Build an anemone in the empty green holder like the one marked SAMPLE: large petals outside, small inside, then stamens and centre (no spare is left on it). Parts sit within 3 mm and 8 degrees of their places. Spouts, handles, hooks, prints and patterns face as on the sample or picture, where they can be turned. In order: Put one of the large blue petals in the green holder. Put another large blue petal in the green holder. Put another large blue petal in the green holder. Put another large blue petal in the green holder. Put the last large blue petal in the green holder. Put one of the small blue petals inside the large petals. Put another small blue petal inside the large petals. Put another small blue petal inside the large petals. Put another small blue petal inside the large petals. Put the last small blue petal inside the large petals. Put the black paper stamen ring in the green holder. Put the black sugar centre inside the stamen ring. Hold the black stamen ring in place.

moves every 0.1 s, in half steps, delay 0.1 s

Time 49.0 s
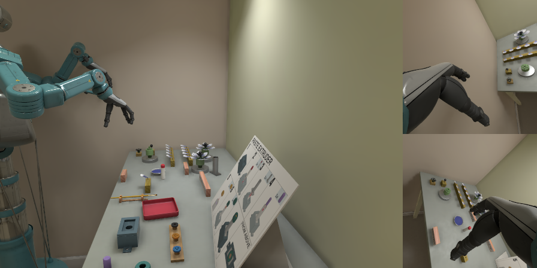C512 R407551534500600500566500575096t515488623i521606624m504606625e365518450 L354515628500600500434500425096t515512623i521394624m504394625e284515618

hold
B501498498
B505492492
B509484484
B513476476
B518468469
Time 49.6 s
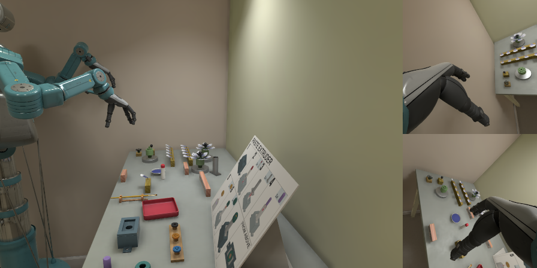C512 R412551529500600500569500572096t515488623i521606624m504606625e367518447 L362515624500600500431500428096t515512623i521394624m504394625e290515617

B521461463
B524456457
B526451452
B528447448
B529444445
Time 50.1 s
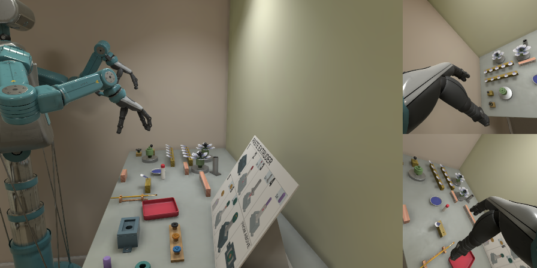C512 R436551497500600500580500560096t515488623i521606624m504606625e377518425 L402515599500600500420500440096t515512623i521394624m504394625e327515605

B530441443
B531440442
B531441442
B530443444
B528445446
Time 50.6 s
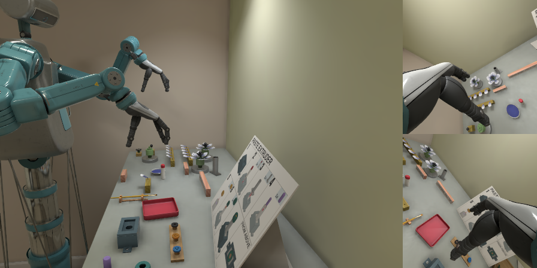C512 R460551448500600500591500541096t515488623i521606624m504606625e386518392 L449515555499600500409500459096t515512623i521394624m504394625e377515578

B526449450
B524454454
B522459460
B519465466
B516473473
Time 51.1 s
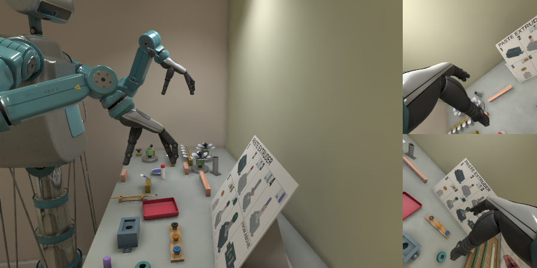C512 R470551406500600500597500524096t515488623i521606624m504606625e387518363 L479515513500600500403500476096t515512623i521394624m504394625e413515548

B511480480
B507488487
hold
hold
hold
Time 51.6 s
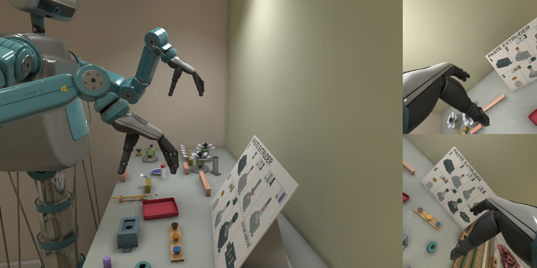C512 R471551393500600500598500518096t515488623i521606624m504606625e386518353 L486515500500600500402500481096t515512623i521394624m504394625e425515535

hold
hold
hold
L502500501
L509498504498498495500
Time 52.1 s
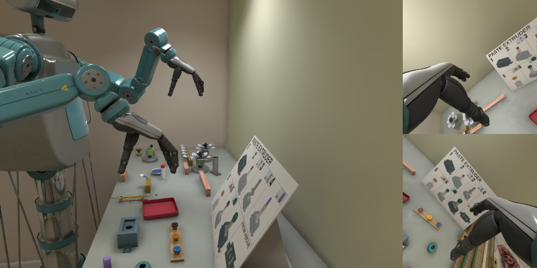C512 R471551394500600500598500519096t515488623i521606624m504606625e386518353 L486515500500600500402500481096t515512623i521394624m504394625e425515535

L517494506498494490500
L526492511496492485500
L534488512495492478500e501500521
L542484519495490473500e501500530
L548478521493488470500e501498530
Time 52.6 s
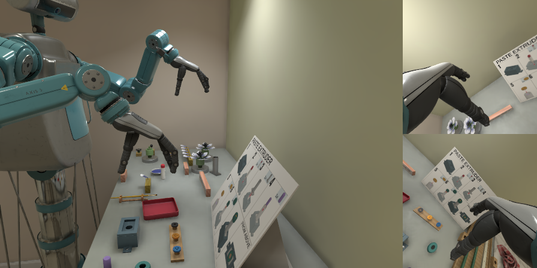C512 R471551394500600500598500519096t515488623i521606624m504606625e386518353 L493512503514599498404513476096t515512623i521394624m504394625e425515538

L554474522491488464500e498502530
L556466523492490458500e497504534
L557460526491494455500e497504538
L554454526490496453500e494502544
L549450527490500448500e492502547
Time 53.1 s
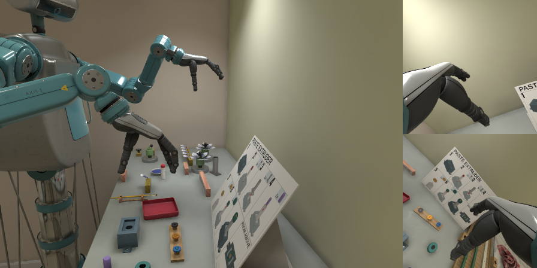C512 R471551394500600500598500519096t515488623i521606624m504606625e386518353 L509503509548587492417543465096t515512623i521394624m504394625e425515546

L545444522491504446500e490502551
L537444516490512448500e490500553
L525444508492518449500e487498554
L513450502495526451500e483498556
L500458496498532454500e481498557
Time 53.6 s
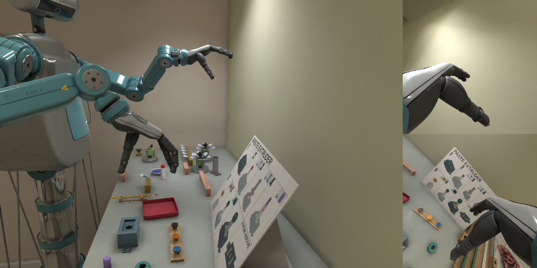C512 R471551394500600500598500519096t515488623i521606624m504606625e386518353 L520487513581555480442574467096t515512623i521394624m504394625e422515560

L487466489505538458500e478496558
L476470486519542461500e476492557
L463474484538540459500e477488556
L452478483558536455500e476484553
L445490484577530449500e475482550
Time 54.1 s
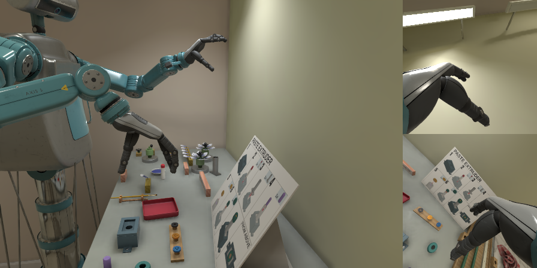C512 R471551394500600500598500519096t515488623i521606624m504606625e386518353 L514478509586529457468595501096t515512623i521394624m504394625e417513575

L443504490590526444500
L444526497596524445500
L447548507599524448500e473480542
L452568521602522452500e472482540
L456582539601522458500e470480539
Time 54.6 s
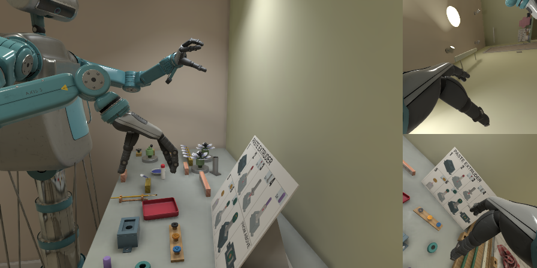C512 R471551394500600500598500519096t515488623i521606624m504606625e386518353 L499484508588523458520562576096t515512623i521394624m504394625e410507588

L461590557599522466500e468480538
L466594577597520474500e470478534
L469594594594520482500e468478533
L468588605588518490500e470478530
L468580616584516497500e469482527
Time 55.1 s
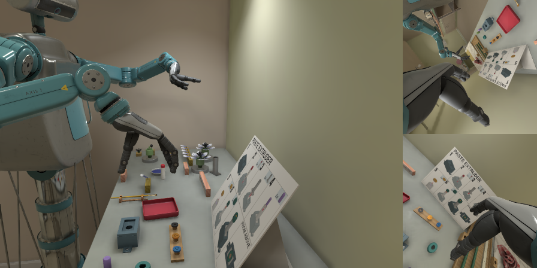C512 R471551394500600500598500519096t515488623i521606624m504606625e386518353 L490509528588533466543474587096t515512623i521394624m504394625e401502598

L467566622580512501500e470478525
L466554624573510505500e472482522
L462542622566508510500e476488517
L460532617560506514500e477488515
L463522607554504513500e480488513
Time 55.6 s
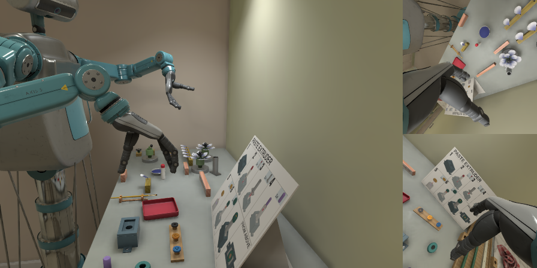C512 R471551394500600500598500519096t515488623i521606624m504606625e386518353 L480525562584553487552429546096t515512623i521394624m504394625e393498605

L464514596547504514500e478488514
L464508583538502514500e484490510
L468502569531500513500e488494507
L474500557526498511500
L480500541518498509500
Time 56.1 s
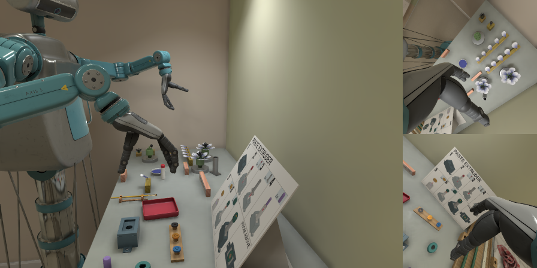C512 R471551394500600500598500519096t515488623i521606624m504606625e386518353 L470528586577564507562423517096t515512623i521394624m504394625e387495608

L484498528513500506500
L493500514507500504500
L498500504
hold
hold
R500502500 L500502500
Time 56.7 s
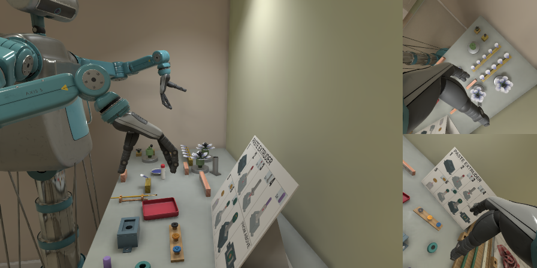C512 R471551394500600500598500519096t515488623i521606624m504606625e386518353 L468528592574566512565425511096t515512623i521394624m504394625e386494609

R500510500e501514503 L500510500e503516499
R500522500e500532504 L500522500e505534498
R500534500e501548507 L501536498e505546498
R502544501e501554507 L503546499e504552500
R502554501e498558508 L502554501e502556501
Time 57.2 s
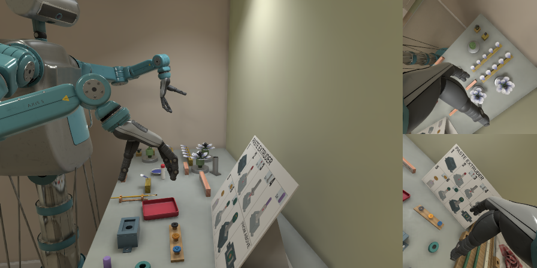C512 R471557394500600500598500519096t515488623i521606624m504606625e386524354 L468534591574566512565425511096t515512623i521394624m504394625e386500609

R500550500e499554506 L500550500e502550501
R500542500e500550504 L500542500e504546502
R500542500e501548503 L500540500e504546502
R500544500e500552504 L500544500e504548502
R500544500e502552505 L500544500e504548502
